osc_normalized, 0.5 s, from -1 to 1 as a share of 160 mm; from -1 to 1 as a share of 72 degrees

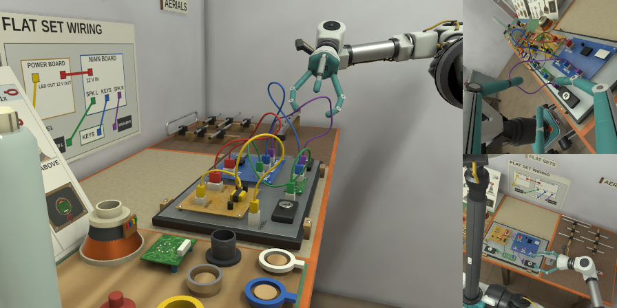R 421 -196 910, 0 85 -52, 14 -52 -84, 71, tips 0 -43 199, 35 21 200, -36 21 200. Base. Camera 315 671 1042, 32 -90 -29, -94 -34 1

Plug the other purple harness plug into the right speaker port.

[0.004, -0.024, 0.236, -0.037, -0.001, -0.001, 0.19, 0.000, 0.000, 0.000, 0.000, 0.000, 0.000, 0.000, 0.000, 0.000, 0.000, 0.000, 0.000]
